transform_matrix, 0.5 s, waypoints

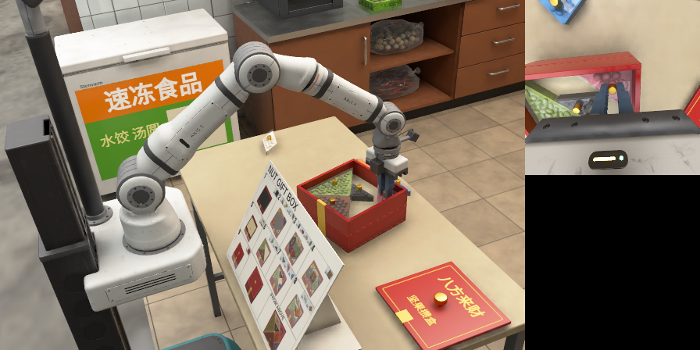R 687 -96 103, 0 0 -100, 25 -97 0, 14. Base. Camera 42 -1162 983, 23 81 -55, 94 -33 -9
matrix: 0.968 0.250 0.003 0.687 0.250 -0.968 -0.001 -0.096 0.003 0.002 -1.000 0.103; gripper: 0.014
base: 0.000 0.000 0.000

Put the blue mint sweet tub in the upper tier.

matrix: 0.968 0.249 0.003 0.697 0.250 -0.968 -0.003 -0.085 0.002 0.004 -1.000 0.139; gripper: 0.019
